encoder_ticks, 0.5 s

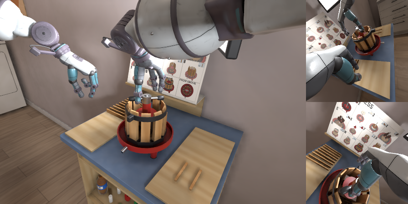R joints 104 17 -104 96 50 -70 85, 728 133 215, 0 0 -100, 100 10 0, 109, tips 19 -4 154, 30 125 155, 5 126 154. L joints 117 75 -124 109 100 -33 -22, 612 368 174, 0 -1 -100, -69 72 0, 6, tips 21 -39 153, 23 -77 155, 9 -54 93. Torso joints 535. Base. Camera 273 -244 489, 70 54 -47, 63 -78 5
3237,2238,870,3140,2621,1256,3019,109,19,-4,154,30,125,155,5,126,154,3375,2898,641,3285,3191,1677,1796,6,21,-39,153,23,-77,155,9,-54,93,535,0,0,2048

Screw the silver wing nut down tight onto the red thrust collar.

3235,2261,873,3196,2606,1232,3047,93,21,-8,153,30,105,154,6,105,154,3375,2898,641,3284,3192,1677,1795,6,21,-39,153,23,-77,155,9,-55,93,535,0,0,2048
